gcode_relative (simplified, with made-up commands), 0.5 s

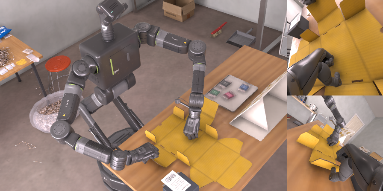R 497 -208 63, 9 46 -88, 17 87 47, 10, tips 16 18 106, 20 42 63, 6 43 74, -10 40 66, -21 39 60. L 513 54 -8, -5 26 -96, -27 93 26, 11, tips 16 -16 107, 21 -42 63, 6 -43 74, -10 -40 66, -21 -39 60. Base. Camera 1311 -856 1381, -59 46 -66, 69 71 -11

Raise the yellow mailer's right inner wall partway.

T1 G91 G1 X-3.2 Y27.1 Z6.7 A-9.0 B1.9 C-0.2 S9.8
T2 G91 G1 X-0.6 Y-0.4 Z-3.2 A0.0 B-0.1 C0.0 S10.6
